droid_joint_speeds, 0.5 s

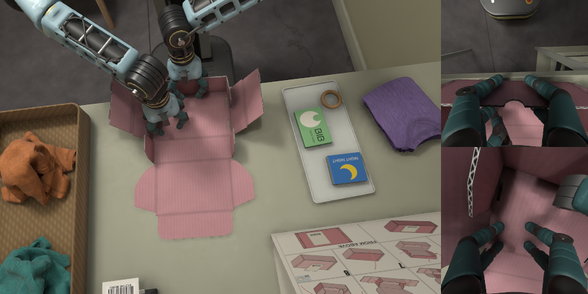R joints 79 13 -101 65 85 -74 -50, 532 -50 798, 0 0 -100, -24 97 0, 31, tips 19 -23 131, 19 24 131, -19 23 131, -19 -27 131. L joints 85 17 -108 93 79 -70 -13, 444 16 808, 8 0 -100, 4 100 0, 33, tips 19 23 131, 19 -26 132, -19 -23 131, -19 23 131. Torso joints 673. Base. Camera 865 67 1507, -33 2 -94, 12 99 -2

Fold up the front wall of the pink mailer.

[0.09, 0.10, 0.06, 0.10, 0.03, -0.10, 0.41, 1.00, 0.000, 0.021, -0.008, 0.000, -0.034, -0.012, 0.000, -0.027, -0.013, 0.000, 0.037, -0.013, -0.04, -0.02, 0.01, -0.08, 0.06, -0.01, -0.07, 0.72, 0.000, 0.000, 0.000, 0.000, 0.004, 0.000, 0.000, 0.000, 0.000, 0.000, 0.002, 0.001, 0.000, 0.000, 0.000, 0.000]
